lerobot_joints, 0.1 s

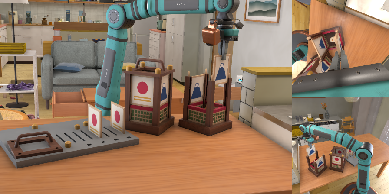R joints -29 5 82 0 93 102, 621 308 329, 0 0 -100, 96 29 0, 5. Camera 1846 -696 519, -86 45 -24, 46 89 3
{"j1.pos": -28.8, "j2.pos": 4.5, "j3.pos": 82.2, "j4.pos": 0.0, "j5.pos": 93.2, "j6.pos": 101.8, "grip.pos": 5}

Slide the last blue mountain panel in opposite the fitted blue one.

{"j1.pos": -28.9, "j2.pos": 4.2, "j3.pos": 86.6, "j4.pos": 0.0, "j5.pos": 89.0, "j6.pos": 101.8, "grip.pos": 4}
